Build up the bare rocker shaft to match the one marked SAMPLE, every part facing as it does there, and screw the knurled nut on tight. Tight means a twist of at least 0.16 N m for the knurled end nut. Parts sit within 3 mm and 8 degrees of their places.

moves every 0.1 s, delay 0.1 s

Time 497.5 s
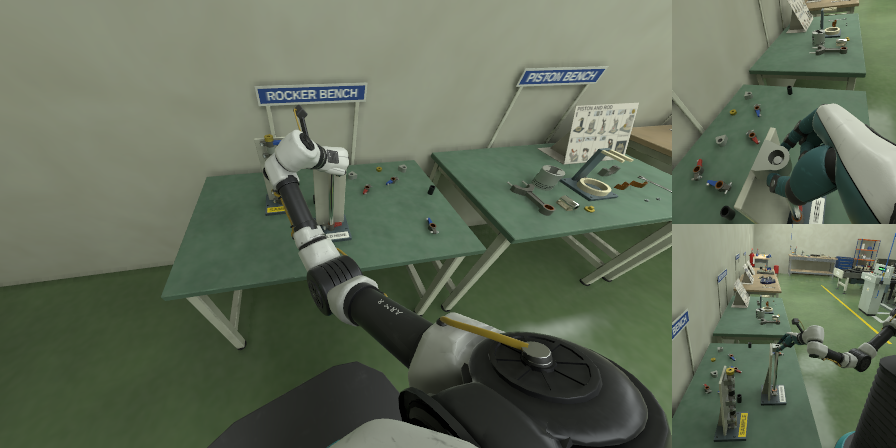C546 R499601412488571569598499518015t515525625i515566626m507545563r490542556l478542551e504608308 E474544

R500542499
R500551499
R500557499
R500557499
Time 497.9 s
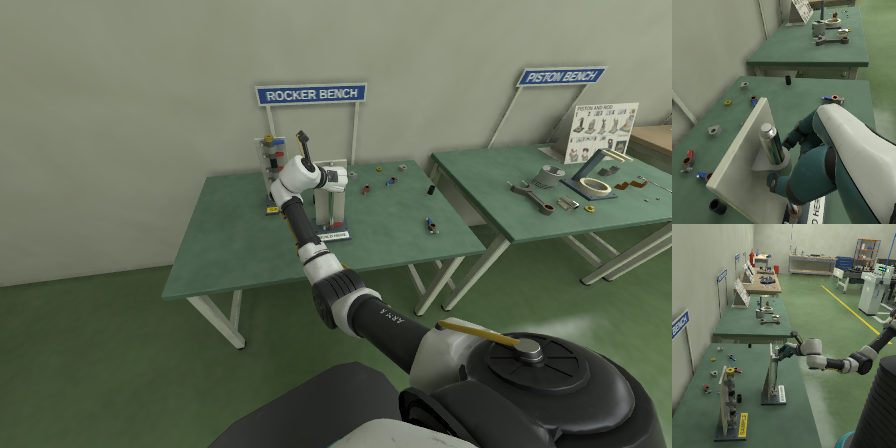C546 R499617412488571569598499518015t514525625i515566626m507545563r490542556l478542551e506613305 E474544

R500559498
R500557498
R500557499
R500551499
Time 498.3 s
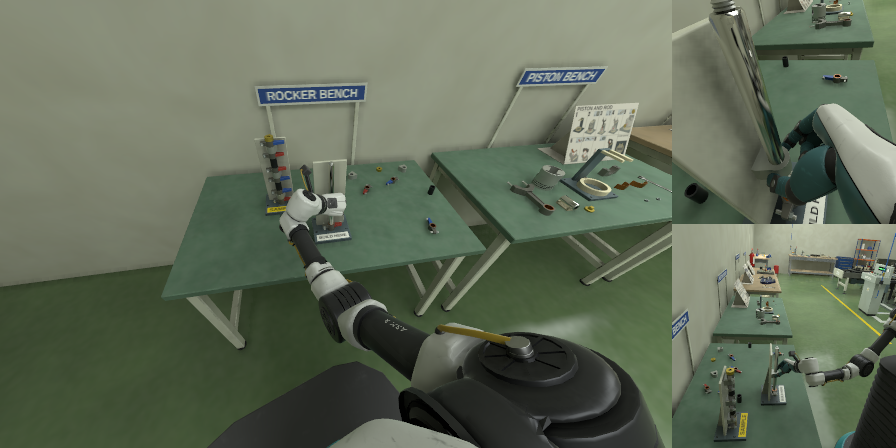C546 R499645412488571569598499518016t514525625i515566625m507545563r490542556l478542551e510619301 E474544

R500540498
R500529498
R500518499
R500510499
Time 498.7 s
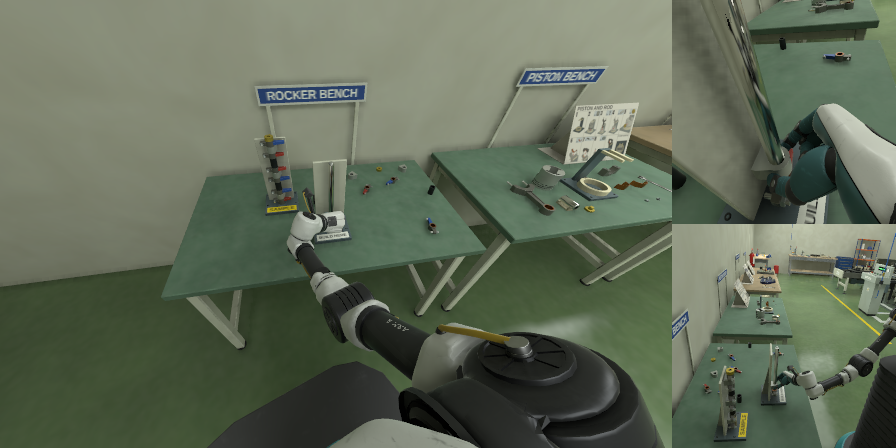C546 R499661412488571569598499518016t514525625i515566625m507545563r490542556l478542551e511618301 E474544

R500504499
hold
hold
Rt502519495i503482495r500501500
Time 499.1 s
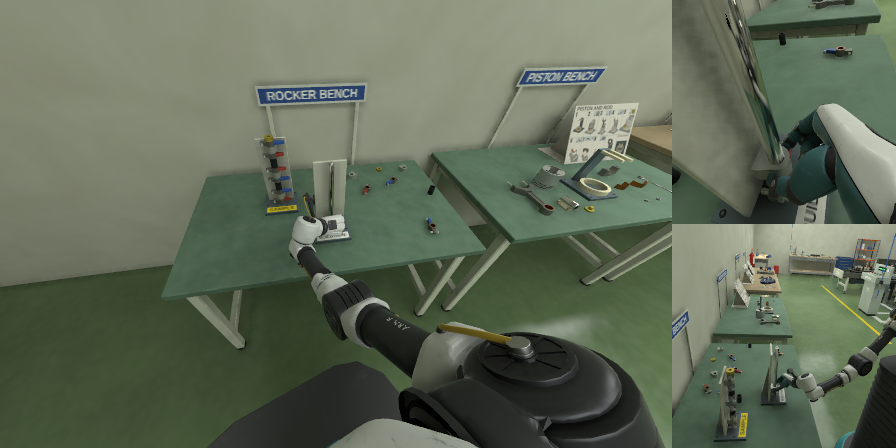C546 R499664412488571569598499519016t515524625i515566626m507545563r490543556l478542551e511618302 E474544

Rt500506499i501494499
Rt500499500i500501500r500499500
Rt500497500i500503500r500499500
Rt500495500i500505500
Rt500492499i500510499m500499505r500500503l500499504
Rt500494500i500508500m500499506r500499504l500499503
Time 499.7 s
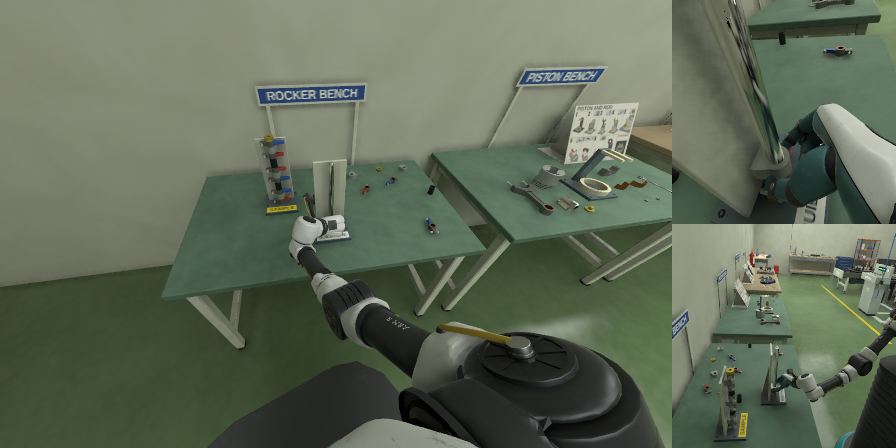C546 R499664412488571569598499518024t515519625i515572626m507544564r490542557l478541552e511618302 E474544

Rt500498500i500504500m499501507r500499507l501498506
R500497497m499500506l500499503
R501493492m500500505r500500504l500500503
R502488486t500496500i500505500m500499504r500500502l500500502
